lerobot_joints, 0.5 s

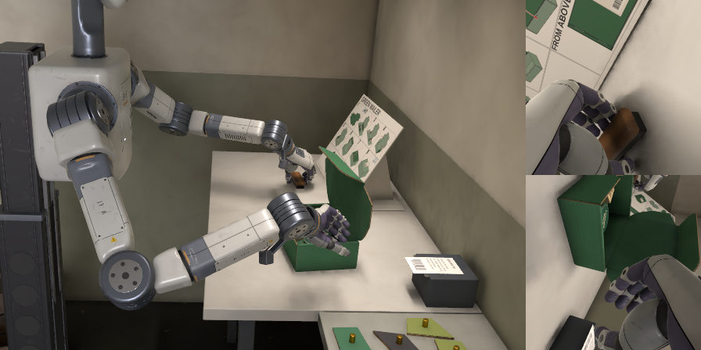R joints 23 39 -14 99 79 -58 -103, 623 -232 131, 81 11 -58, -13 99 0, 29, tips 15 25 124, 21 69 125, 4 69 125, -12 70 121, -28 72 109. L joints 34 50 -39 85 17 -67 25, 613 469 18, -5 46 -89, -99 -10 0, 39, tips 15 -18 125, 21 -73 126, 4 -72 125, -12 -73 122, -27 -78 110. Torso joints 693. Base. Camera 348 -1442 745, 7 93 -35, 100 -6 5
{"right_j1.pos": 23.4, "right_j2.pos": 39.1, "right_j3.pos": -14.1, "right_j4.pos": 99.2, "right_j5.pos": 78.8, "right_j6.pos": -57.6, "right_j7.pos": -103.4, "right_grip.pos": 31, "right_thumb_x.pos": 15.1, "right_thumb_y.pos": 24.7, "right_thumb_z.pos": 124.1, "right_index_x.pos": 21.2, "right_index_y.pos": 68.8, "right_index_z.pos": 125.2, "right_middle_x.pos": 4.1, "right_middle_y.pos": 69.3, "right_middle_z.pos": 125.1, "right_ring_x.pos": -12.3, "right_ring_y.pos": 69.9, "right_ring_z.pos": 121.3, "right_little_x.pos": -27.6, "right_little_y.pos": 71.8, "right_little_z.pos": 109.1, "left_j1.pos": 33.9, "left_j2.pos": 49.6, "left_j3.pos": -39.2, "left_j4.pos": 85.2, "left_j5.pos": 17.0, "left_j6.pos": -67.2, "left_j7.pos": 25.3, "left_grip.pos": 41, "left_thumb_x.pos": 14.8, "left_thumb_y.pos": -18.1, "left_thumb_z.pos": 124.6, "left_index_x.pos": 21.1, "left_index_y.pos": -72.7, "left_index_z.pos": 125.5, "left_middle_x.pos": 3.8, "left_middle_y.pos": -72.4, "left_middle_z.pos": 125.3, "left_ring_x.pos": -12.1, "left_ring_y.pos": -72.5, "left_ring_z.pos": 122.0, "left_little_x.pos": -27.5, "left_little_y.pos": -78.2, "left_little_z.pos": 109.6, "t1.pos": 693.3, "forward.pos": 0.0, "left.pos": 0.0, "turn_left.pos": 0.0}

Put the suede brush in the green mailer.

{"right_j1.pos": 23.5, "right_j2.pos": 39.1, "right_j3.pos": -14.2, "right_j4.pos": 99.2, "right_j5.pos": 78.8, "right_j6.pos": -57.6, "right_j7.pos": -103.4, "right_grip.pos": 30, "right_thumb_x.pos": 15.1, "right_thumb_y.pos": 24.0, "right_thumb_z.pos": 123.3, "right_index_x.pos": 21.3, "right_index_y.pos": 68.5, "right_index_z.pos": 125.5, "right_middle_x.pos": 4.1, "right_middle_y.pos": 69.3, "right_middle_z.pos": 125.1, "right_ring_x.pos": -12.2, "right_ring_y.pos": 69.9, "right_ring_z.pos": 121.3, "right_little_x.pos": -28.0, "right_little_y.pos": 72.5, "right_little_z.pos": 109.0, "left_j1.pos": 33.9, "left_j2.pos": 49.6, "left_j3.pos": -39.2, "left_j4.pos": 85.3, "left_j5.pos": 17.0, "left_j6.pos": -67.2, "left_j7.pos": 25.3, "left_grip.pos": 14, "left_thumb_x.pos": 14.9, "left_thumb_y.pos": -25.1, "left_thumb_z.pos": 124.7, "left_index_x.pos": 21.0, "left_index_y.pos": -61.6, "left_index_z.pos": 125.6, "left_middle_x.pos": 3.8, "left_middle_y.pos": -64.4, "left_middle_z.pos": 125.4, "left_ring_x.pos": -12.2, "left_ring_y.pos": -63.7, "left_ring_z.pos": 121.6, "left_little_x.pos": -27.5, "left_little_y.pos": -71.8, "left_little_z.pos": 109.6, "t1.pos": 693.2, "forward.pos": 0.0, "left.pos": -0.1, "turn_left.pos": 0.0}
